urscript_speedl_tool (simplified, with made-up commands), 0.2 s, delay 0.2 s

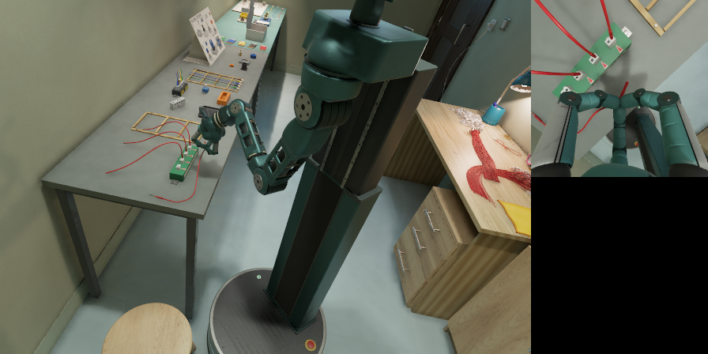R -113 720 1026, -19 95 25, 98 16 14, 2, tips 0 -9 137, 9 5 137, -8 5 137. Base. Camera 1620, 10 62 78, 99 -16 0

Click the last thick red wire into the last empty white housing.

speedl(in_tool([0.050, 0.045, 0.087, -0.09, -0.09, 0.01]), a=5)
rq_move(255)
set_thumb([0.000, 0.000, 0.000])
set_index([0.000, 0.000, 0.000])
set_middle([0.000, 0.000, 0.000])
set_base([0.000, 0.000, 0.00])
